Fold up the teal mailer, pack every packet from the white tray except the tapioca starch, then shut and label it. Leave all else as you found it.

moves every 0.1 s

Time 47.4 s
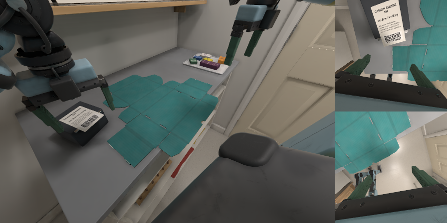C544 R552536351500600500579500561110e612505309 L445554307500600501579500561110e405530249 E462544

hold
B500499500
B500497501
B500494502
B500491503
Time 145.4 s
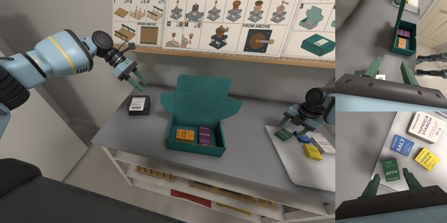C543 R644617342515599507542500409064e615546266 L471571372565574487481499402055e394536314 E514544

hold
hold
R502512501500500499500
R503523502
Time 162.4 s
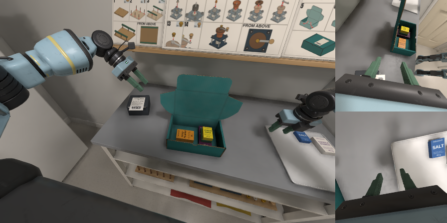C543 R625610337504598522598500482049e627540250 L471570372565574487481499402055e394536314 E514544

R558505503508500498500
R558504504509500498500
R559505503509500498500e502508495
R553507503508500499500
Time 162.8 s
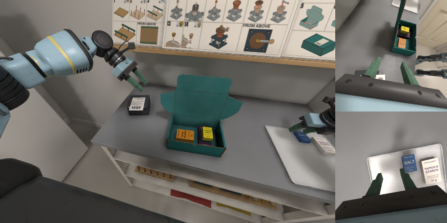C543 R650612338507594534598500482049e629544246 L471570372565574487481499402055e394536314 E514544

R544510503507500499500
R528511502504500499500
R512505501
hold
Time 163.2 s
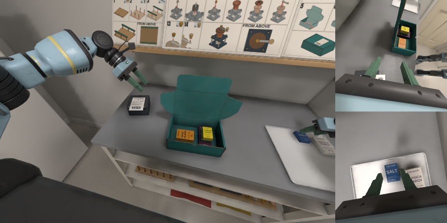C543 R664615339508591540598500482049e627549249 L471570372565574487481499402055e394536314 E514544

hold
hold
hold
R501513505500501500500
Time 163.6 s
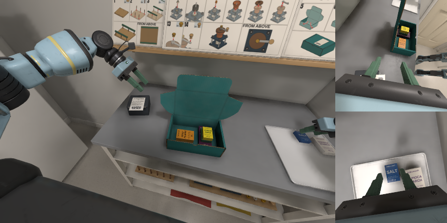C543 R664615339508591540598499482049e627549249 L471570372565574487481499402055e394536314 E514544

R503524509500502500500
R502525508
R501517503
R500508500
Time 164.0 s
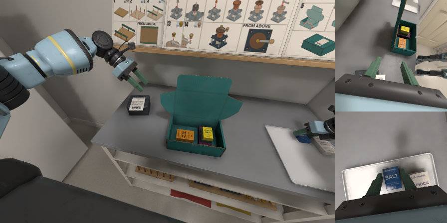C544 R664624341508591539598499480049e623555254 L471571372565574487481499402055e394536314 E514544

R500502499
hold
R500501500500500500495
hold
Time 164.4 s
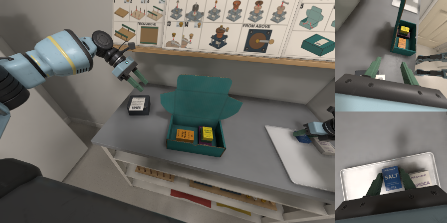C543 R665625341509591540598499480043e623555254 L471570372565574487481499402055e394536314 E514544

R500500500500500500495
hold
hold
R500499500500500500495
hold
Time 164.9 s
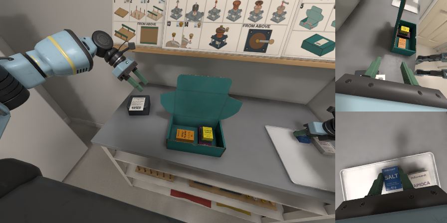C543 R665625341509591540598499480042e623555254 L471570372565574487481499402055e394536314 E514544

R500500500
hold
R499497500
R498483500
R495470500
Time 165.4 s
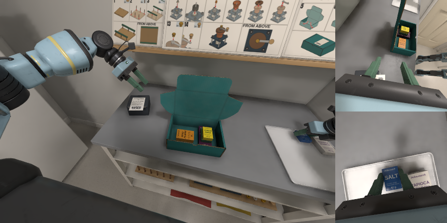C543 R664622341509591540598499480042e624554253 L471570372565574487481499402055e394536314 E514544

R480472499e512477484
R462481498
R450489498500500500500
R444492499
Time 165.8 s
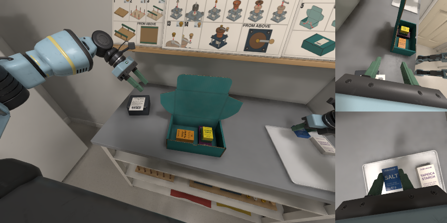C543 R650613341509591540598499480042e629545246 L471570372565574487481499402055e394536314 E514544

R441494498e503487494
R441493498500499500500
R440493498
R440493498
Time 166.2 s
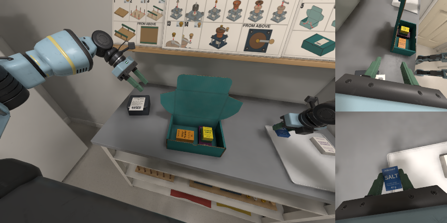C543 R624610340509591540598499481042e630540244 L471570372565574487481499402055e394536314 E514544

R440493499e494492511
R442493499e491491516
R441493499500499500500e489493519
R440493499e486493522
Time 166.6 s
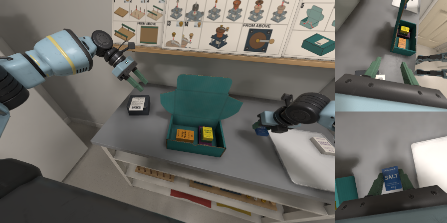C543 R598607339508591540598499482042e626537250 L471570371565574487481499402055e394536314 E514544

R441494500e483493525
R441493502e480493527
R442496502e477497529
R442495503e474496529
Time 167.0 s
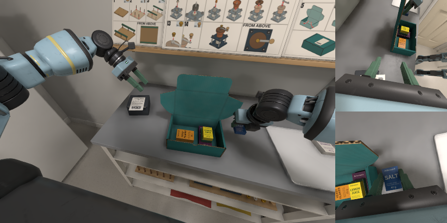C543 R573604340508591540598499482042e618534262 L471570371565574487481499402055e394536314 E514544

R442497503e470496530
R442496504501499501500e468496529
R443497504e466499528
R443495504e462497527
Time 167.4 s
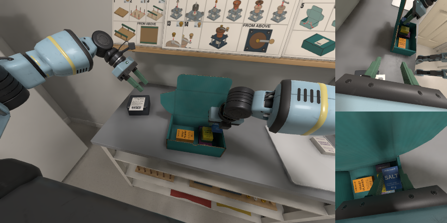C543 R548603341507591540598500483042e604533275 L471570371565574487481499402055e394536314 E514544

R442496503e456497527
R443496503
R446502503
R452509503
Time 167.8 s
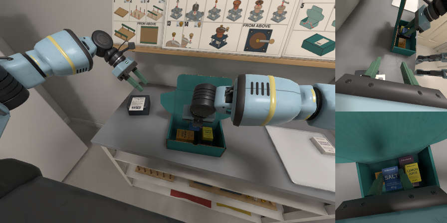C543 R524602343508591540598499483042e585533286 L471570371565574487481499402055e394536314 E514544

R468521502
R487531501e485516506
R499534500e494516503
R501528500
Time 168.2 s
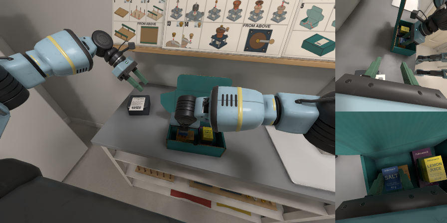C543 R515614344507591540598500483042e577540289 L471570372565574487481499402055e394536314 E514544

R501520500
R500512500
R500506500
hold
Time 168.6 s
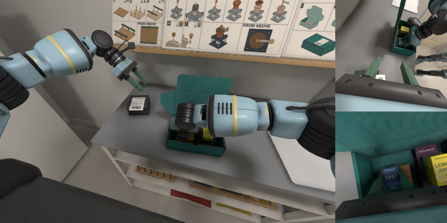C543 R516619344507591540598500483042e576544289 L471570371565574487481499402055e394536314 E514544

hold
hold
R500500500
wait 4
R500500500500500500514
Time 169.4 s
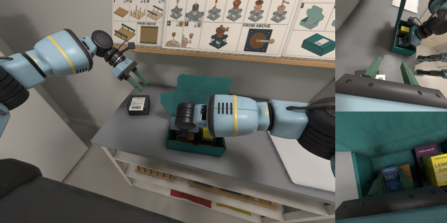C543 R516619344507591540598500483042e577544289 L471570371565574487481499402055e394536314 E514544

R500500500500500500510
hold
hold
R500493500
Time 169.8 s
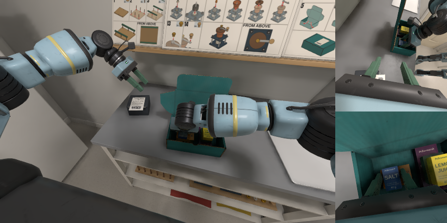C543 R516619344507591540598500483052e577544289 L471570371565574487481499402055e394536314 E514544

R500479500
R502467499
R506462498499499499500e508476496
R517466495497494499500e518477492
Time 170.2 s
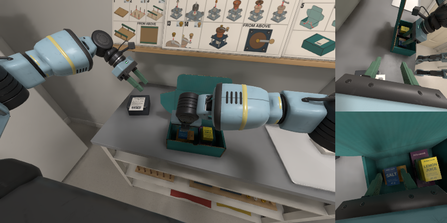C543 R517607343507591540599499483052e579537288 L471570371565574487481499402055e394536314 E514544

R535474491494486498500e537482484
R549482487492481498500e547489478
R554485486491480497500e548493474
R553485486491480497503e543492472
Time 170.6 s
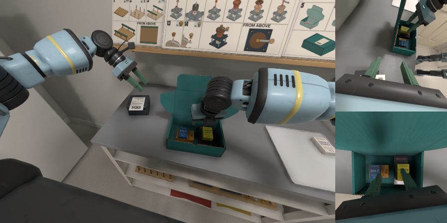C543 R535597338501595532600496508052e597531279 L470570371565574487481499402055e393536314 E514544

R552486485491480497500e538494472
R552485485491480497500e535496471
R552486486491481497500e530497472
R551483488491480497500e524496475
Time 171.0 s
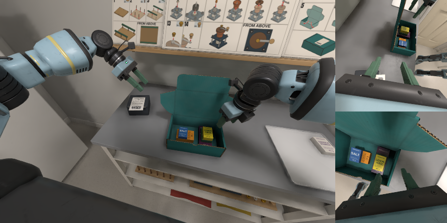C543 R557591332497598520593495538055e612529267 L471570371565574487481499402055e394536314 E514544

R548480491491477497500e518495479
R537478496493475498500
R522476503497474500500
R510477508500473501500
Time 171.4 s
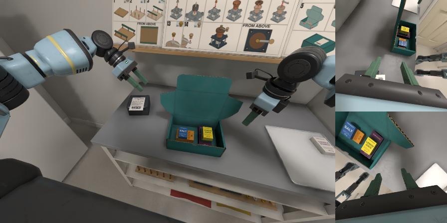C543 R573582330494599509573498568055e618527260 L471570372565574487481499402055e394536314 E514544

R503475512501472502500
R500476517501472502500
R500479524501472502500
R499486531501475502500e477497523
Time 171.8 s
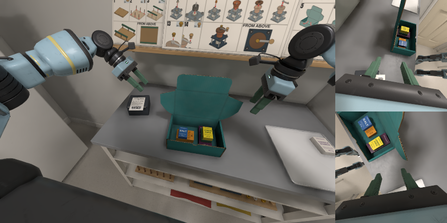C543 R574571338487599507539498592055e614526265 L471570372565574487481499402055e394536314 E514544

R499493538501479502500e469498529
R499498532500485501500
R499500516
hold
